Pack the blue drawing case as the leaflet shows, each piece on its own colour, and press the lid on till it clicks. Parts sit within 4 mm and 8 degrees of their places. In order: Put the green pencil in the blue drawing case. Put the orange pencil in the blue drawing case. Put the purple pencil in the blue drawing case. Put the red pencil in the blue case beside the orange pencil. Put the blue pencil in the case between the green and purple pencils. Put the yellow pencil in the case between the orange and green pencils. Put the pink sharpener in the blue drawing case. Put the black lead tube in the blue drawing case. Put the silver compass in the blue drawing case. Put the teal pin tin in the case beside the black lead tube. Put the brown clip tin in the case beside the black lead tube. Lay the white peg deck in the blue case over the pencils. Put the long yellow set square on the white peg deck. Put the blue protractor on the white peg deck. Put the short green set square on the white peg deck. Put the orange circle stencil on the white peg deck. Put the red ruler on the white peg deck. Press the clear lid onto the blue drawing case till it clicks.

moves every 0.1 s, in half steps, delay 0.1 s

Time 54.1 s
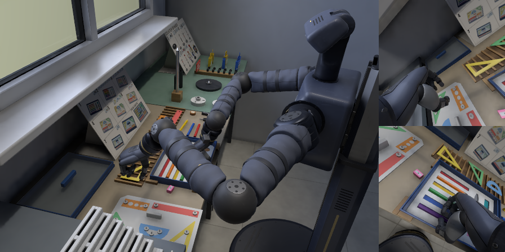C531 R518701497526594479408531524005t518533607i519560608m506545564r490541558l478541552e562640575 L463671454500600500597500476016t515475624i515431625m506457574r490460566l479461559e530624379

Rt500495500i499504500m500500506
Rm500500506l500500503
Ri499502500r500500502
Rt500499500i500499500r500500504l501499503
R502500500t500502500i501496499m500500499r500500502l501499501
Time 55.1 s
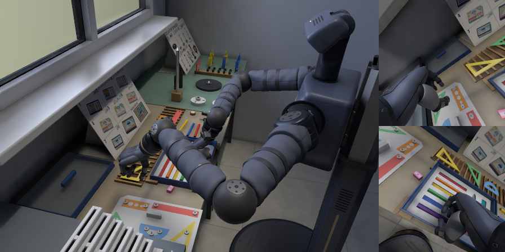C531 R518697498525595479408530524007t518531605i518561607m506544571r490540563l479539557e562639577 L463671454500600500597500476016t515475624i515431625m506457574r490460566l479461559e530624379

R502488588508498515500m500500501r500500501e537478571
R501498601509498518500e547480577
R502500603511498518500r500500501
R502500603511498518500
R501500601511498518500
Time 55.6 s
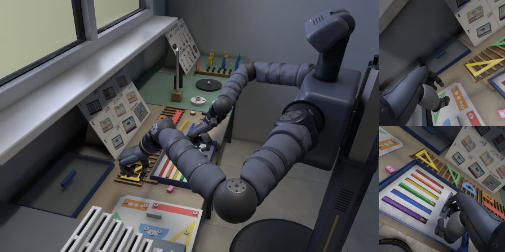C531 R518694525510599488404512524008t518531606i518564608m506544574r490540566l478539559e576633598 L463671454500600500597500476016t515475624i515431625m506457574r490460566l479461559e530624379

R503502600509498518500e565490562
R503502600509496518500e571488560
R502500603509496518500e573494551
R501500601508498516500e576496549
R503502598508498516500e574500539
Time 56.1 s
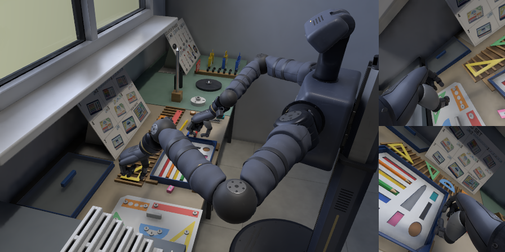C531 R517694551494600496403495522008t518531606i518564608m506544574r490540566l478539559e592631612 L463671454500600500597500476016t515475624i515431625m506457574r490460566l479461559e530624379

R502502595509498518500e572500533
R502504582508498516500e562500525
R502508565507500511500
R500514541504500507500
R499516519
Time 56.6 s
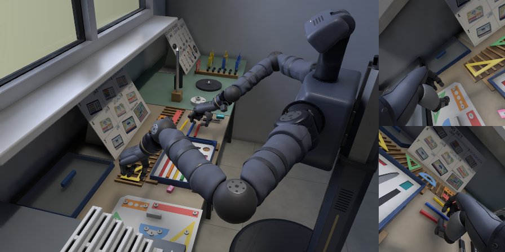C531 R517695575480598504404480519008t518531606i518564608m506544574r490540566l478539559e610631620 L463671454500600500597500476016t515475624i515431625m506457574r490460566l479461559e530624379

R500512506
hold
R502500500
hold
hold
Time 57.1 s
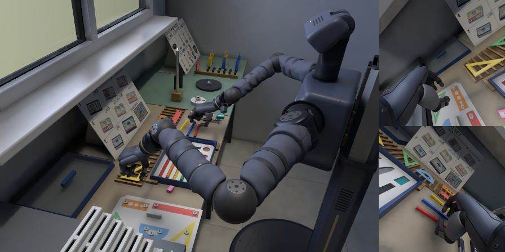C531 R517697577478598504404478519008t518531606i518564608m506544574r490540566l478539559e611632620 L463671454500600500597500476016t515475624i515431625m506457574r490460566l479461559e530624379

hold
hold
hold
R498498499
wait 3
R498506500
R499512502500502502500
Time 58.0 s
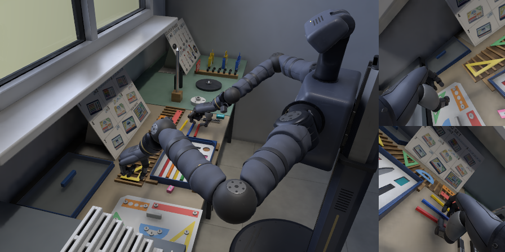C531 R517697577478598504404478519008t518531606i518564608m506544574r490540566l478539559e611632620 L463671454500600500597500476016t515475624i515431625m506457574r490460566l479461559e530624379

R499518502500504502500
R498522500
R498522500
R500518500
R500516500
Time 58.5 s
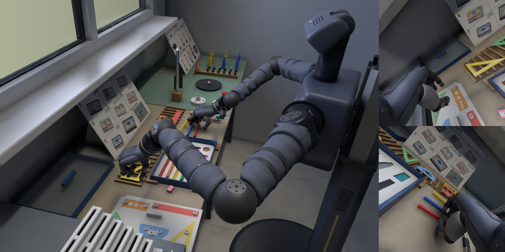C531 R516703577478597505405477521008t518531606i518564608m506544574r490540566l478539559e610637619 L463671454500600500597500476016t515475624i515431625m506457574r490460566l479461559e530624379

R500512500
R500506500
hold
hold
Rt500505500i501495500
hold
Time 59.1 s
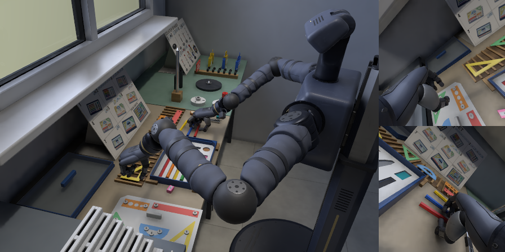C531 R516704577478597505405477521008t518531606i518564608m506544574r490540566l478539559e610637619 L463671454500600500597500476016t515475624i515431625m506457574r490460566l479461559e530624379

Ri501495500
Ri500495500
Ri500495500
Rt500502500i500497500
Rt500499499i500498498r500500499
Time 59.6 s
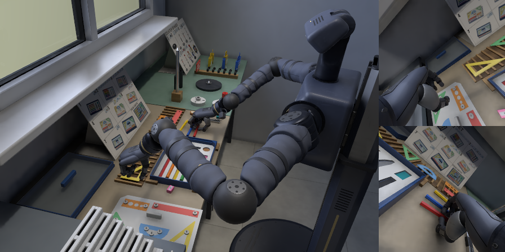C531 R516704577478597505405477521000t517535606i518557609m506544574r490540566l478539559e610637619 L463671454500600500597500476016t515475624i515431625m506457574r490460566l479461559e530624379

Rt500501499i501496497m500500497r500500497l501501498
R500500502
R502492500t500503499i501495498m500500497r500500497l501501497
R502478500m500500497r500500497
R500462498m500500497l500500498e499476504
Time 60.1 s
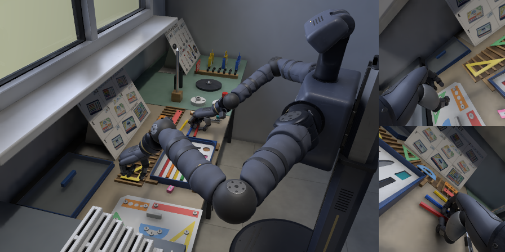C531 R517703577478597505405477521000t518534606i519556608m506544571r490540563l479540557e610637619 L463671454500600500597500476016t515475624i515431625m506457574r490460566l479461559e530624379

R491452482m500500497r500500497l500500498e484470500
R480446455498500500500e463474491
R468450432497500503500m500500497r500501497l500501498
R463466419497500503500
R461482411497500503500e424510460
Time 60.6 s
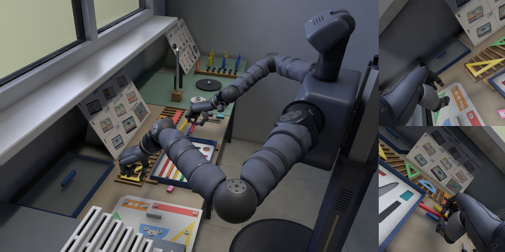C531 R511690566476597503405476521000t517535606i519556608m506544566r490541559l478540554e603632618 L463671454500600500597500476016t515475624i515431625m506457574r490460566l479461559e530624379

R458490410497500505500m500501499r500501499l500501499e422514452
R458494410497500505500e424516447
R460496409497500505500e427516440
R460496409497502505500e433516439
R460496409497502505500e435516432
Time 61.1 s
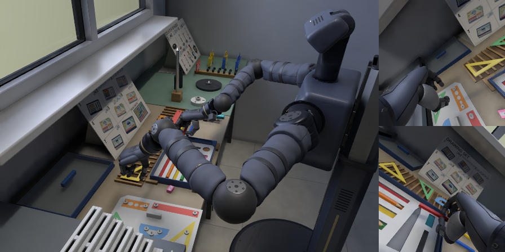C531 R500688541473596501406473522001t517535606i519556608m506545565r490542558l478542553e583635604 L463671454500600500597500476016t515475624i515431625m506457574r490460566l479461559e530624379

R458496410497500505500e441514431
R458498410497500505500e446514427
R461504411497500505500e451514424
R464510414495500505500e460518424
R469522427
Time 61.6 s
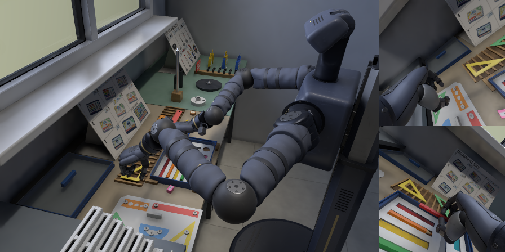C531 R488688516469595498407470524001t517535606i519556608m506545565r490542558l478542553e566639584 L463671454500600500597500476016t515475624i515431625m506457574r490460566l479461559e529624379

R476534448e488544447
R486536469499500502500e503554464
R495530487e510544483
R500520498e509526494
R500510500
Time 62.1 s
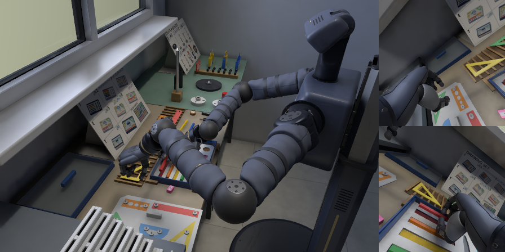C531 R483696505468595497408469524001t517535606i519556608m506545565r490542558l478542553e564650571 L463671454500600500597500476016t515475624i515431625m506457574r490460566l479461559e530624379

R500502500
hold
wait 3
R499506502
R499514502500502500500e507520494
R500516502e510530491
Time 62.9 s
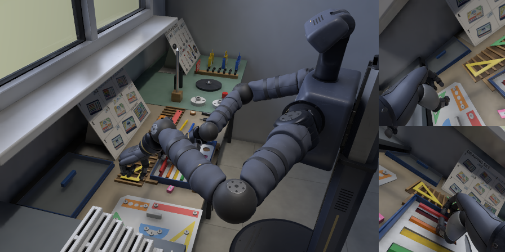C531 R483697506467594497408469524001t517535606i519556608m506545565r490542558l478542553e564651571 L463671454500600500597500476016t515475624i515431625m506457574r490460566l479461559e530624379

R500514500e509524494
Re505512497
hold
hold
hold
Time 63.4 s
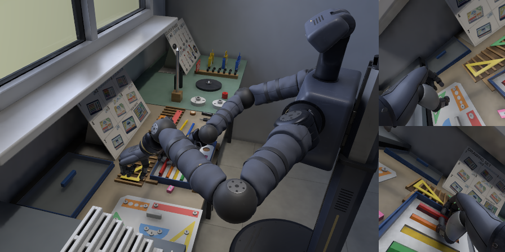C531 R483700506467594497408469525001t517535606i519556608m506545565r490542558l478542553e566656569 L463671454500600500597500476016t515475624i515431625m506457574r490460566l479461559e530624379

hold
Rt500501500i500498499
Rt499500500i500499500
Rt500498500i500502500
Rt500497500i500503500
Rt500495500i499505500
Rt500494502i499507500m500499502r500500502l500500501
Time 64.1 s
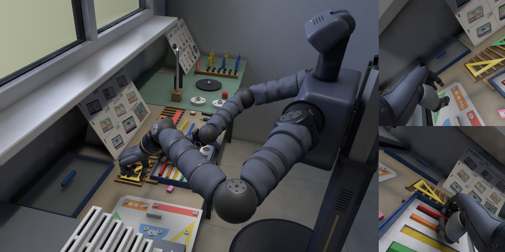C531 R483700506467594497408469525003t517534606i519557608m506545565r490542558l478542553e566656569 L463671454500600500597500476016t515475624i515431625m506457574r490460566l479461559e530624379

Rt500494502m500499505r500499504l500498504
Rt500495501i500503499m500499507l500499503
Rt500495501m500500506r500500504l501498504
Rt500495501m500500504r500501503l501499503
R502502500r500500502l501499503
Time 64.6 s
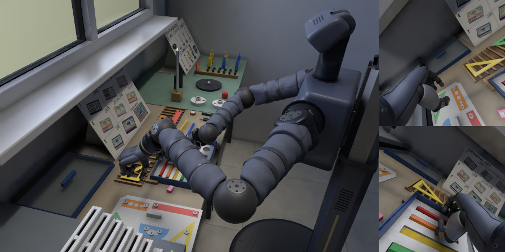C531 R483699506467595497408469525009t517529605i518564608m506543571r490541562l478540556e566656569 L463671454500600500597500476016t515475624i515431625m506457574r490460566l479461559e530624379

R502494500m500500502r500500502
R504482507t500497502l500500501
R507464521502500500500t500501501r500499501
R516466545501500498500t500504499r500499501
R525482572501500496500t500505499e523482566
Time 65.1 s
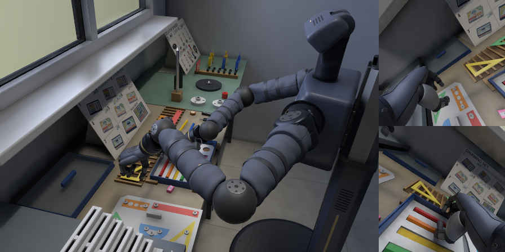C531 R484695508468595497408469525013t517526607i518564607m507543574r490541565l479539559e566654572 L463671454500600500597500476016t515475624i515431625m506457574r490460566l479461559e530624379

R532496591502502493500e534484576
R533500595502502493500e542486576
R533500595502500493500e548486572
R533500595502500493500e553486569
R533502595502502493500e554484565
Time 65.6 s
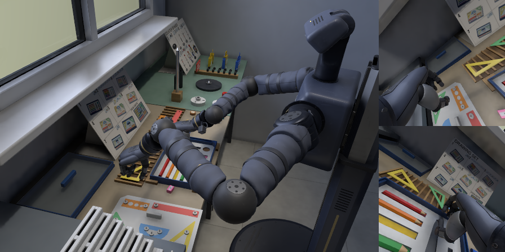C531 R492693531473596499407474525009t517530606i518564607m507543574r490540566l479539559e576650592 L463671454500600500597500476016t515475624i515431625m506457574r490460566l479461559e530624379

R535502594502502493500e557482562
R534502592502502493500e560482557
R533502595503502495500e561478552
R532502593502500493500
R532502591502500493500
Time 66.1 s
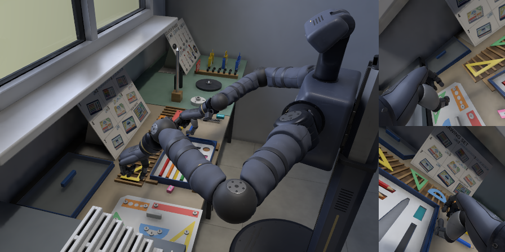C531 R502694558478598502406478526009t517530606i518564607m507543574r490540566l479539559e593645608 L463671454500600500597500476016t515475624i515431625m506457574r490460566l479461559e530624379

R527502582503502495500
R524504568503502495500
R518510547e531486517
R509516527
R502516510
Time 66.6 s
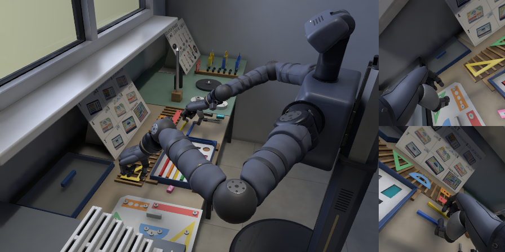C531 R509695578483598504405482526009t517530606i518564607m507543574r490540566l479539559e606641617 L463671454500600500597500476016t515475624i515431625m506457574r490460566l479461559e530624379

hold
R500502502
hold
hold
hold
R500506498500500498500
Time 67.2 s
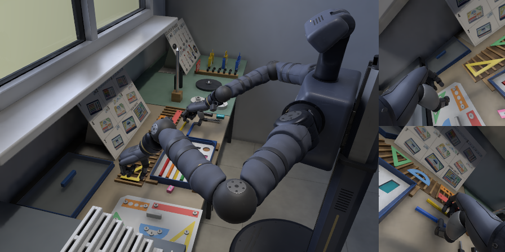C531 R510697579483598504405482526009t517530606i518564607m507543574r490540566l479539559e607641617 L463671454500600500597500476016t515475624i515431625m506457574r490460566l479461559e530624379

R500512498
R500518500
R500520500500498500500
R500520500
R500520500
